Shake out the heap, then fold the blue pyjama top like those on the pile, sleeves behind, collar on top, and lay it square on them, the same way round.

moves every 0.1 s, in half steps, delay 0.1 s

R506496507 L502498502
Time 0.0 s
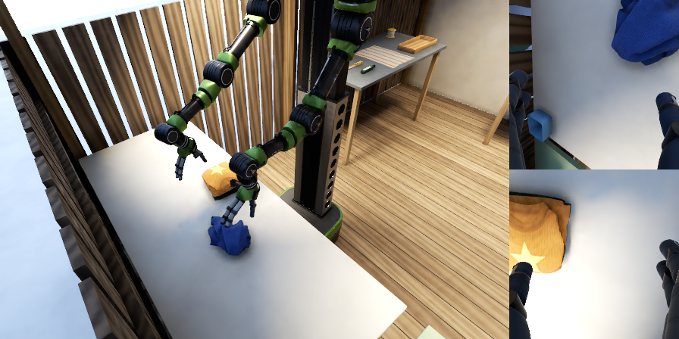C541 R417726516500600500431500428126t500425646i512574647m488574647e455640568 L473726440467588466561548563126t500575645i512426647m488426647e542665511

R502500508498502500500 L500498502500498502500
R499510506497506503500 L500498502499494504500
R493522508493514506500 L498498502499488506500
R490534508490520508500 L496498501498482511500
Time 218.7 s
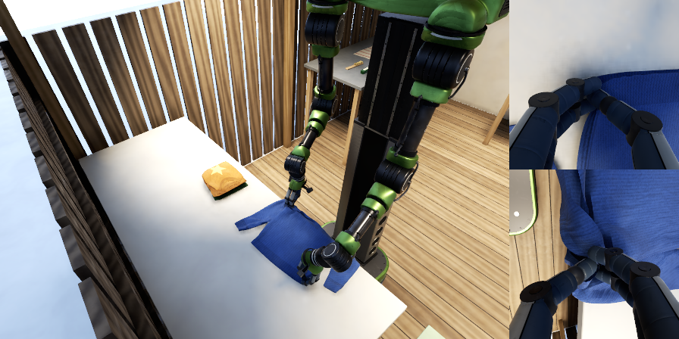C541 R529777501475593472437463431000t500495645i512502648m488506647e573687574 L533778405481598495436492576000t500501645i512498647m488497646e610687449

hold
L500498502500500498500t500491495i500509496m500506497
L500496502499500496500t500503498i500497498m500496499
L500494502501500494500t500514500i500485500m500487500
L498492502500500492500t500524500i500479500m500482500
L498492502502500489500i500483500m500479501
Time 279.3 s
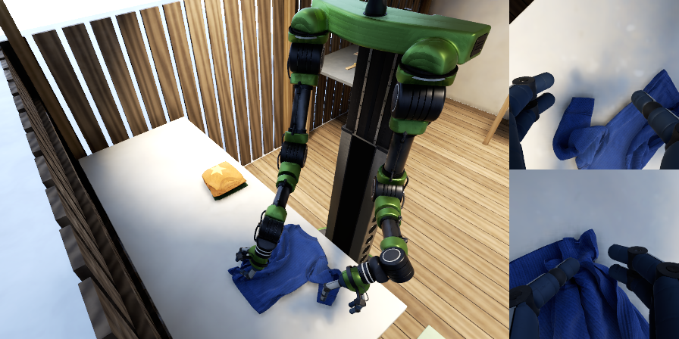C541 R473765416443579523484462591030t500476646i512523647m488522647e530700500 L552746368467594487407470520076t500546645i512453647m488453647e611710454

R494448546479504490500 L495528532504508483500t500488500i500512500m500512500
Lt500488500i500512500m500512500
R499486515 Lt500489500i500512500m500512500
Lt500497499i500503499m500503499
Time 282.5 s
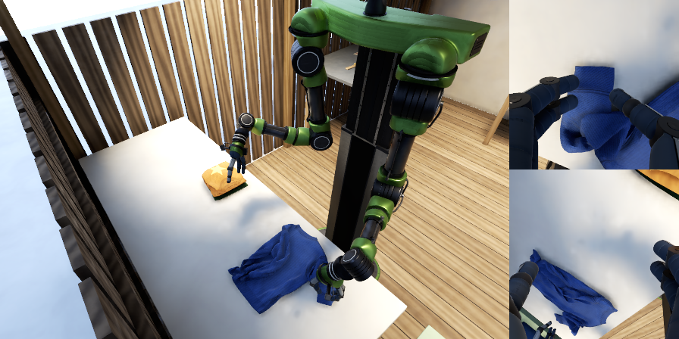C541 R466732508486592463532540586119t500432645i512567646m488567647e563708539 L549767386500600500406500535031t500525645i512476647m488476647e610710453

hold
L502504502
L502510502500498500500
L503520503
L503528505500496500500
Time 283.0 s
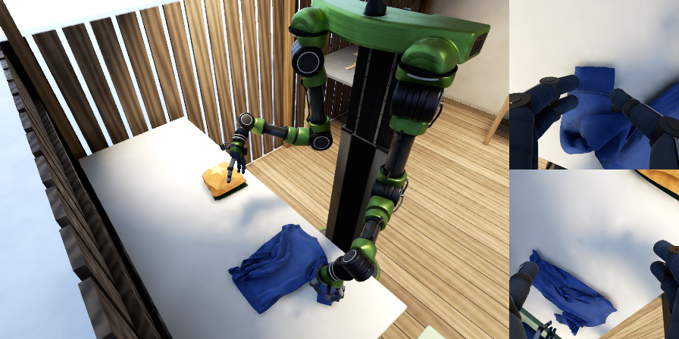C541 R466733508486592463532540586119t500432645i512567646m488567647e563708539 L549768386500600500406500535031t500525645i512476647m488476647e610710453

L503534505500496500500
L503538505500494500500
L503538503
L502536502
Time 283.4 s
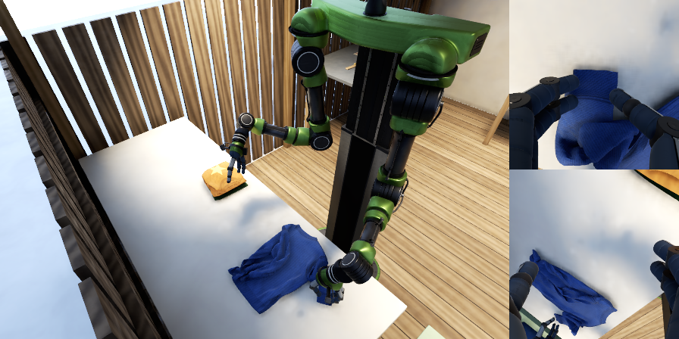C541 R466733508486592463532540586119t500432645i512567646m488567647e563708539 L549774386500600501405500532031t500525645i512476647m488476647e611710453

L502530502
L502522500
L502514502
hold
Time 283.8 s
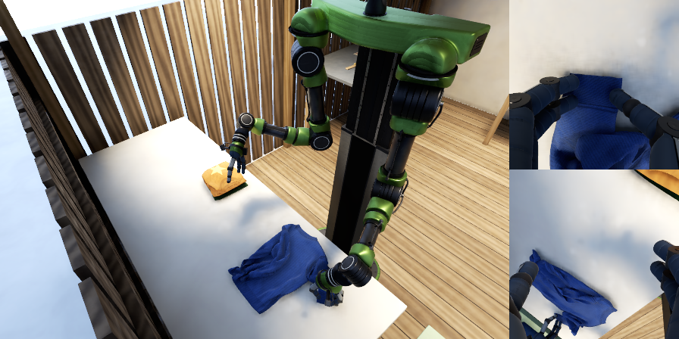C541 R466733508486592463532540586119t500432645i512567646m488567647e563708539 L549778386500600500405500532031t500525645i512477647m488476647e611710453

hold
hold
L500504502500500500500t500496500i500504500m500504500
Lt500495500m500505500
Li500505500m500505500
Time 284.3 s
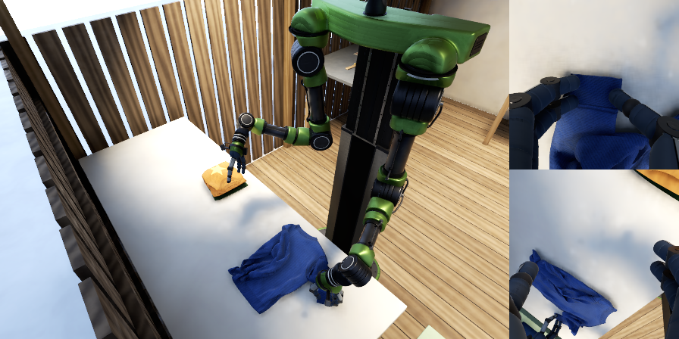C541 R466733508486592463532540586119t500432645i512567646m488567647e563708539 L549778386500600500405500532030t500524645i512477646m488477647e611710453

L502504502t500495500i500504500m500505500
Lt500495500i500504500m500505500
Li500504500m500505500
Lt500496500i500504500m500505500
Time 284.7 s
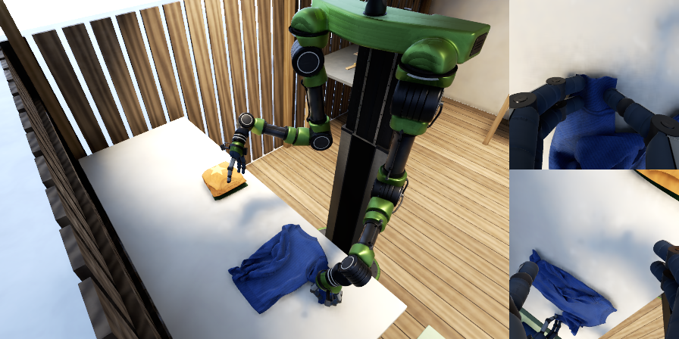C541 R466733508486592463532540586119t500432645i512567646m488567647e563708539 L549779386500600500405500532017t500517645i512483646m488484646e611710453

Lt500496500i500504500m500504500
Lt500496500m500504500
Lt500496500i500503500m500504500
Lt500496501i500503501m500504501
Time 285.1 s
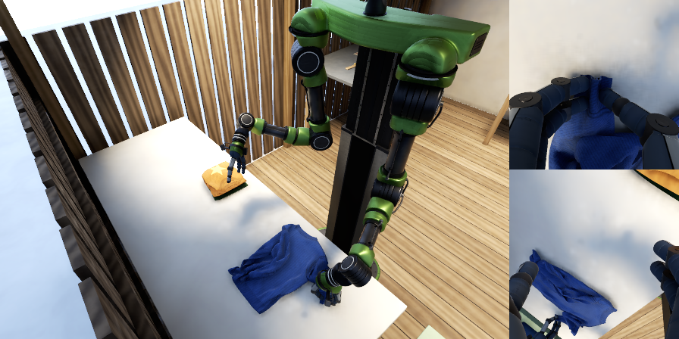C541 R466733508486592463532540586119t500432645i512567646m488567647e563708539 L549779386500600500405500532008t500513645i512487646m488489646e611710453

Lt500496501i500503501m500504501
Lt500496500i500504500m500505500
Lt500494500i500505500m500506500
Lt500499500i500505500m500506500
Li500506500m500502499
Lt500499499i500507499
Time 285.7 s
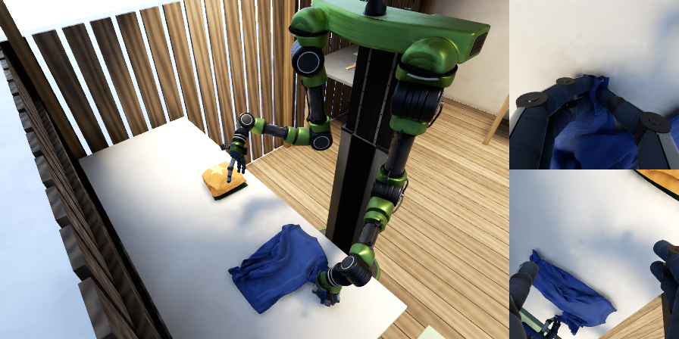C541 R466732508486592463532540586119t500432645i512567646m488567647e563708539 L549778386500600500405500532001t500510647i512490647m488492648e611710453

Li500507499
Lt500492497i500505498m500507498
Lt500483492i500511494m500514494
Lt500475486i500518490m500521490
Lt500474485i500519490m500522489
hold
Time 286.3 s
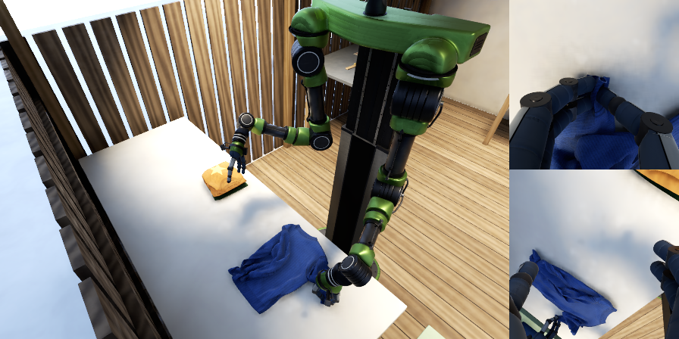C541 R466733508486592463532540586119t500432645i512567646m488567647e563708539 L549778386500600500405500532000t500510646i512493647m488493647e611710453

hold
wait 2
L501492504500502500500
L501480506
L500462510498506502500
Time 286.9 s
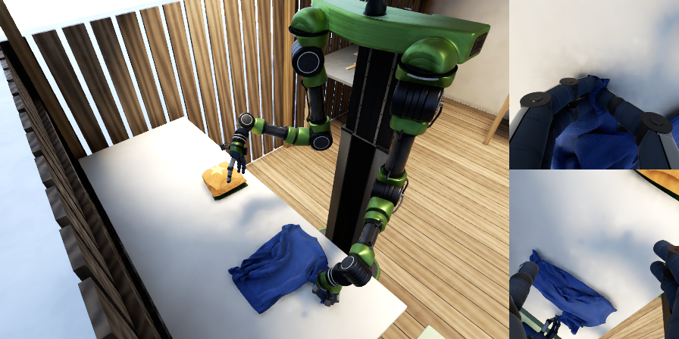C541 R466733508486592463532540586119t500432645i512567646m488567647e563708539 L549778386500600500405500532000t500508645i512494646m488494647e611710453

R502498502 L501444512498506502500
L499428516497508505500
L500418520497510505500
L499414525495512505500
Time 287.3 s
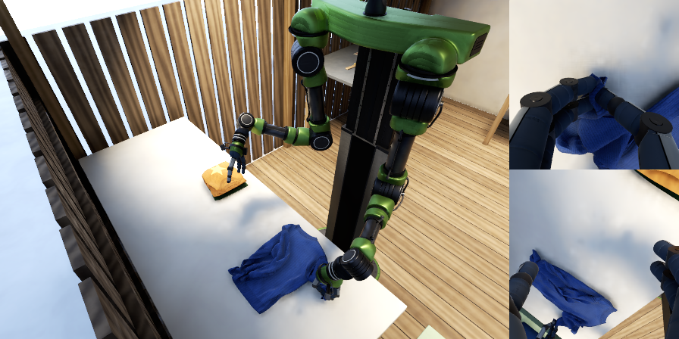C541 R466732508486592463532540586119t500432645i512567646m488567647e563708539 L549770388498600499406499535000t500508645i512494646m488494647e612710455

L498412527493514506500
L499412531493516508500
L497410533491516508500
L497410535492516510500
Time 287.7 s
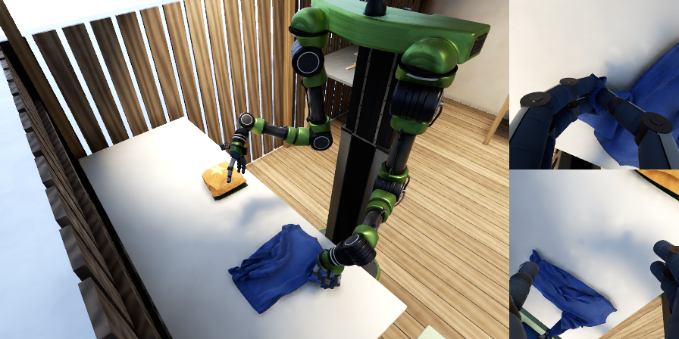C541 R466732508486592463532540586119t500432645i512567646m488567647e563708539 L548756392495600496409497542000t500508645i512494646m488495647e614709458

L496414538492516510500
L492418539492516510500
L486422538490518510500
L478428540490520510500m500520490
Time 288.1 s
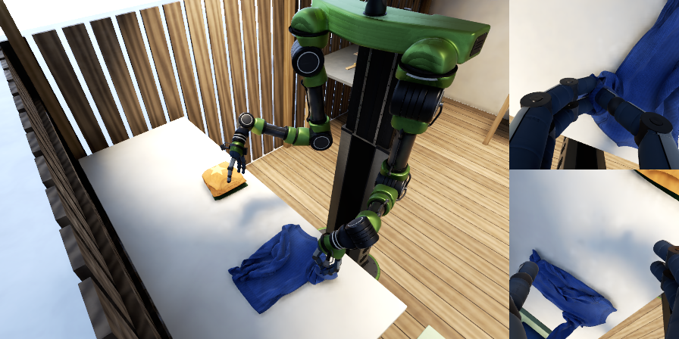C541 R466732508486592463532540586119t500432645i512567646m488567647e563708539 L547743397489599491413495550000t500508645i512494646m488495647e616709462

L470432541488522513500
L463434547489524515500
L456438552489524517500
L449444556490524519500
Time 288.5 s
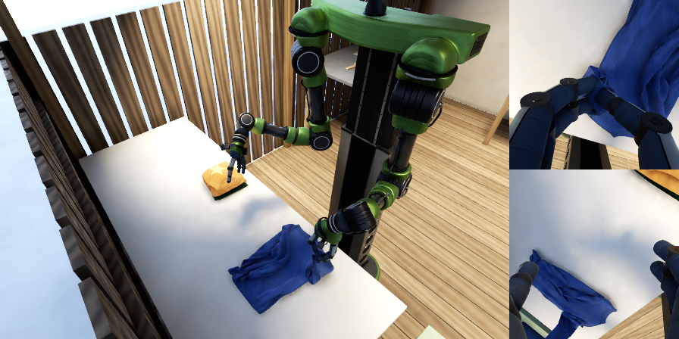C541 R466732508486592463532540586119t500432645i512567646m488567647e563708539 L542732404481597487420493560000t500508645i512494646m488495647e618709462

L445454559490526519500
L443470559492526518500
L443484559494528518500
L438494556496528517500
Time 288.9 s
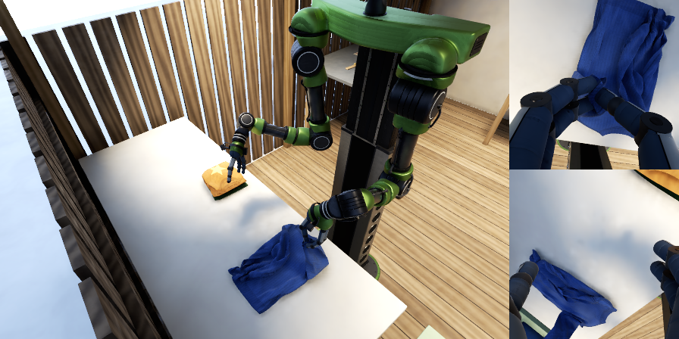C541 R466732508486592463532540586119t500432645i512567646m488567647e563708539 L533726412471594485430490571000t500508645i512494646m488495647e620709462

L434500555497528515500
L430502554499530515500
L427506552499530515500
L425506551499530515500
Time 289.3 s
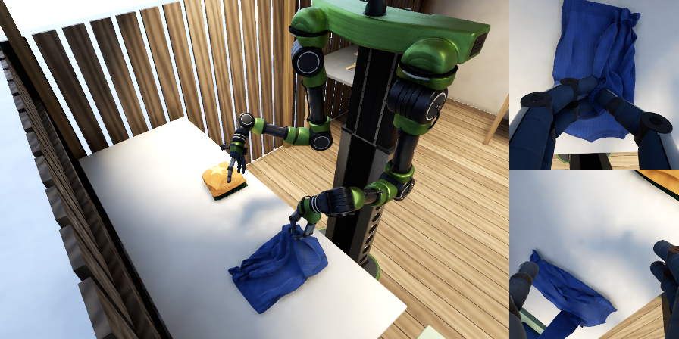C541 R466732508486592463532540586119t500432645i512567646m488567647e563708539 L523726421461591488443486581000t500508645i512494646m488495647e620709460

L425508549499530515500
L426510547499528515500
L428512544499528516500
L427516542501526516500
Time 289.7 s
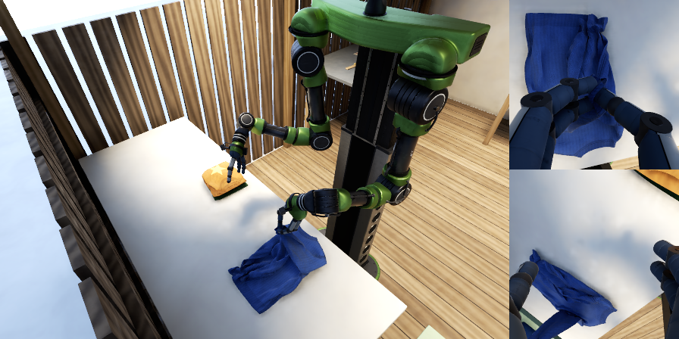C541 R466732508486592463532540586119t500432645i512567646m488567647e563708539 L510727429453588494457483589000t500508645i512494646m488495647e616709456

L427522542505524513500
L427530540507522513500
L426538538509522512500
L428546534509520512500
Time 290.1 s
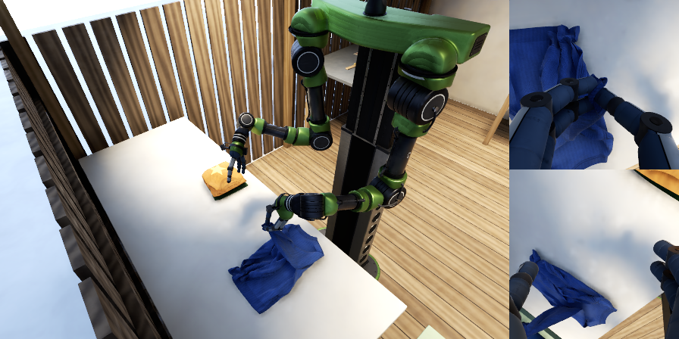C541 R466732508486592463532540586119t500432645i512567646m488567647e563708539 L499731435447585503470478593000t500508645i512494646m488495647e610710452

L430552527508520510500
L437556520508520510500
L443558512508520510500
L448562505508518510500
